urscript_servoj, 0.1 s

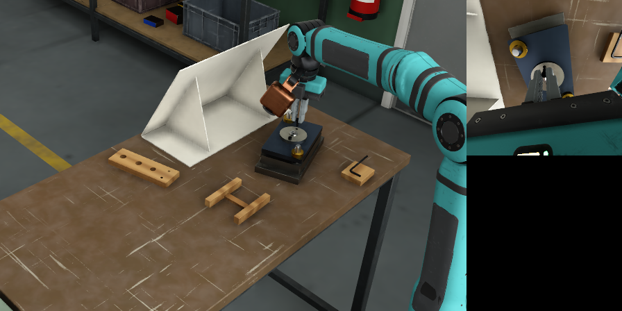R joints 30 2 101 0 78 -129, 592 -301 932, -1 0 -100, -99 -16 1, 8. Camera -39 1036 1831, 43 -70 -58, -83 -56 6
servoj([0.5160, 0.0311, 1.7583, -0.0016, 1.3545, -2.2468])
rq_move(235)

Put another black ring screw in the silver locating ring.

servoj([0.5171, 0.0323, 1.7615, -0.0012, 1.3504, -2.2478])
rq_move(255)
